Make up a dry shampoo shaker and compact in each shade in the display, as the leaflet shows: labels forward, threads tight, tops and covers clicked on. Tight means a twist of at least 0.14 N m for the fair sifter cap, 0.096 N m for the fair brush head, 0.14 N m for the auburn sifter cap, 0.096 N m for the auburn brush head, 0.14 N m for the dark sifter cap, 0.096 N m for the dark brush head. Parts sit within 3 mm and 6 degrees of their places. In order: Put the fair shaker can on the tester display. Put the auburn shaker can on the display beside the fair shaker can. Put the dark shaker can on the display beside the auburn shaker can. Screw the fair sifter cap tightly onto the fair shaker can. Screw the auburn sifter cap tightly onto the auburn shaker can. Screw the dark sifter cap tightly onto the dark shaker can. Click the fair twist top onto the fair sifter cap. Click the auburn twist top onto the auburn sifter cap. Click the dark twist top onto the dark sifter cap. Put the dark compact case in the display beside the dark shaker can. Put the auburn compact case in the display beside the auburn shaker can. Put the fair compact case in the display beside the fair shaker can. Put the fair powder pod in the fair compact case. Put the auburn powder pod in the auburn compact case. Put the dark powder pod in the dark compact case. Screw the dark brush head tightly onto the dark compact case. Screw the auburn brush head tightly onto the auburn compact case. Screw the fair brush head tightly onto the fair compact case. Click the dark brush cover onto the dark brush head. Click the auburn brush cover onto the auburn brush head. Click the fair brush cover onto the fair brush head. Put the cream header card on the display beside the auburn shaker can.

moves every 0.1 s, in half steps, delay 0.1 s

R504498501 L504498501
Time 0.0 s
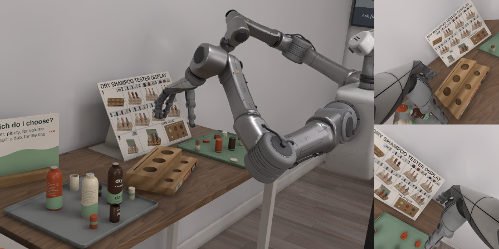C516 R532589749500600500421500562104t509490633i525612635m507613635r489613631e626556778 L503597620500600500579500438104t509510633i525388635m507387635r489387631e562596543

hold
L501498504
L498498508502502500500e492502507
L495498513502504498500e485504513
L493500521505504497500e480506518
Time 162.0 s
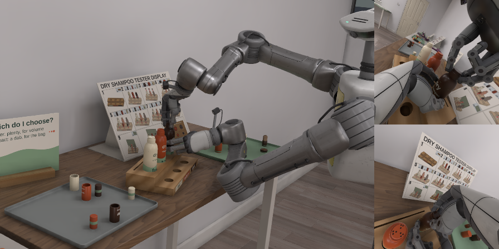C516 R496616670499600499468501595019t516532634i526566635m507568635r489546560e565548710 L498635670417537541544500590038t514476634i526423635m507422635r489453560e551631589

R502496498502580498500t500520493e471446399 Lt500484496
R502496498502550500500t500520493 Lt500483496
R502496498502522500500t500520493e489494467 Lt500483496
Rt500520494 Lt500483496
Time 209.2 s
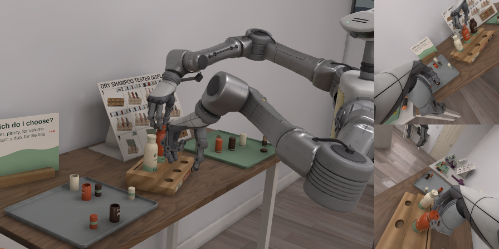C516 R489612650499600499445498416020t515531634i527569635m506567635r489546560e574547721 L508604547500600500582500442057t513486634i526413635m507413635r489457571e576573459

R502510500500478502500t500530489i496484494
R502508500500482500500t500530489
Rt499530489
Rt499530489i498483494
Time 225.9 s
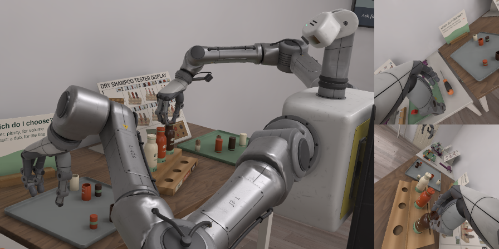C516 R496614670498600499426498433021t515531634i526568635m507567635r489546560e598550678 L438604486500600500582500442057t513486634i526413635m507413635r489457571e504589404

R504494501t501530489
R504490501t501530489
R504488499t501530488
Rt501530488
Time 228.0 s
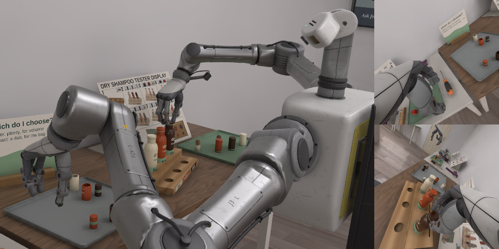C516 R496613670499600499436498424025t515528634i526570636m506569636r489546560e595552678 L438604486500600500582500442057t513486634i526413635m507413635r489457571e504589404

Rt499496500i500506500m500505500
Rt499492500i499509499m500511499r500498505
R504484501m500509500r500499506
R504460501t499497500r500499506
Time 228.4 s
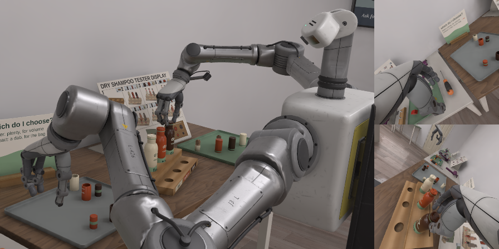C516 R496614670499600499436499424037t514523634i526577635m506577635r489545563e595552678 L438604486500600500582500442057t513486634i526413635m507413635r489457571e504589404

R491444484500498502500t500501500i500501500m501500500r500499506e490474492
R474444453501494504500t500502501e474470488
R457466425505492507500r500499503e462480487
R446496410505490507500r500500502e454494486
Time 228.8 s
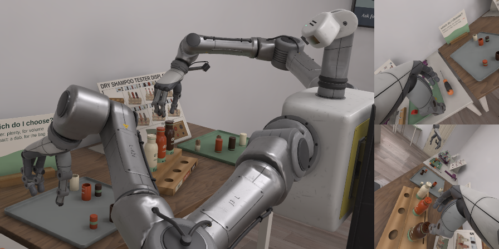C516 R492603664497600500438498422040t514522634i526579635m507579635r489544570e594548677 L438604486500600500582500442057t513486634i526413635m507413635r489457571e504589404

R443522405504490509500r500500501
R443532405504490509500
R445534406504490511500e440514483
R446534404504490511500e437512478
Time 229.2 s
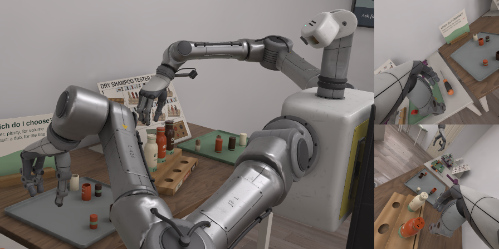C516 R479608645491600503444497417040t514523634i526579635m507579635r489544571e584548674 L438604486500600500582500442057t513486634i526413635m507413635r489457571e504589404

R447532404504490511500e436514476
R450534403504488511500e437514472
R457534398503488513500e439512470
R468536395503490513500e443508469
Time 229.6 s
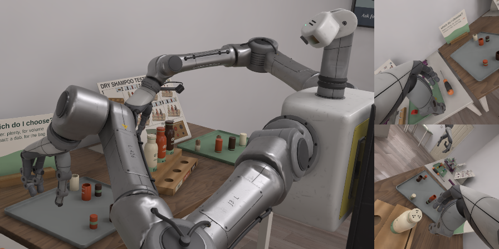C516 R468615625484599505451496413040t514523634i526579635m507579635r489544571e571550669 L438604486500600500582500442057t513486634i526413635m507413635r489457571e504589404

R479534393503490513500
R491534392501490513500
R500534389501490513500
R504534388502490511500e451492461
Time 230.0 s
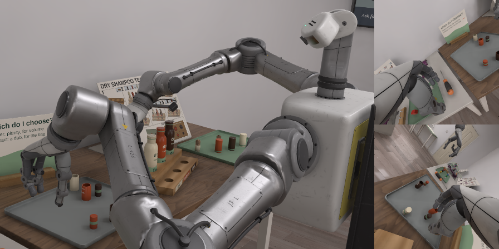C516 R463622602477597505457494410039t514523634i526579635m507579635r489544571e560550662 L438604486500600500582500442057t513486634i526413635m507413635r489457571e504589404

R504536388502490511500e448492456
R506534389501488513500e450510458
R509534387501488513500e454542467
R509536387501488513500
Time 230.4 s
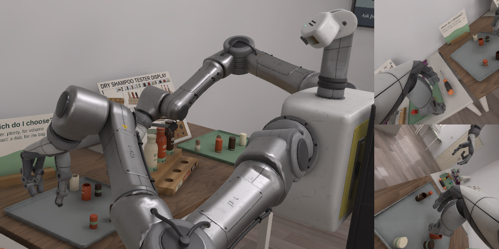C516 R463630579469595505465494407039t514523634i526579635m507579635r489544571e550549654 L438604486500600500582500442057t513486634i526413635m507413635r489457571e504589404

R507530405500492510500
R506522434498494508500
R505510460
R503506478499498504500
